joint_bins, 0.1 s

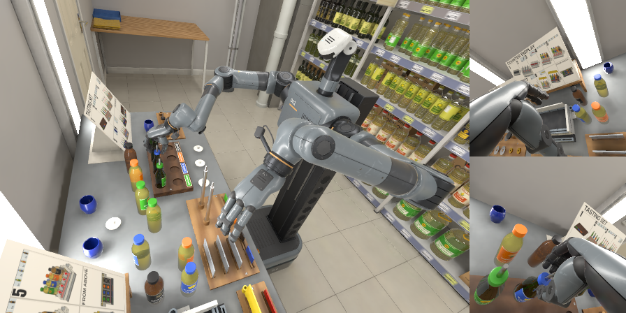R joints 74 47 -80 90 47 -78 95, 694 -139 158, 1 -1 -100, 88 -47 1, 31, tips 17 23 123, 26 71 124, 6 71 124, -13 40 66. L joints 66 99 -46 99 -99 79 -136, 559 377 372, 0 0 -100, -91 -42 0, 96, tips 17 13 122, 29 -106 123, 6 -107 125, -18 -107 121. Torso joints 681. Base. Camera 763 644 815, -38 -67 -64, -92 36 17

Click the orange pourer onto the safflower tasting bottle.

130 130 131 131 131 125 126 94 128 128 128 128 128 128 128 128 128 128 128 128 128 128 128 128 128 128 128 255 128 128 128 128 128 128 128 128 128 128 128 128 128 128 128 128
